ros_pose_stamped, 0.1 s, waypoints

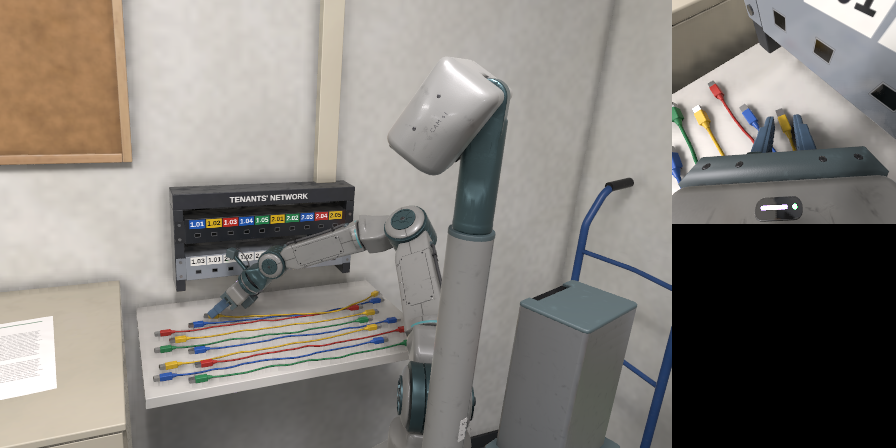R 731 76 24, 56 45 -70, 62 -78 -1, 27. Base. Camera -416 627 660, 74 -61 -30, -62 -78 5
pose: {position: {x: 0.7307, y: 0.0761, z: 0.0243}, orientation: {x: -0.871, y: -0.303, z: -0.364, w: 0.130}}
gripper: {position: 0.0267}
base: {forward: 0.0000, left: 0.0000, turn_left: 0.000}

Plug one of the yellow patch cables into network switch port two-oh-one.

pose: {position: {x: 0.7308, y: 0.0761, z: 0.0202}, orientation: {x: -0.871, y: -0.303, z: -0.364, w: 0.130}}
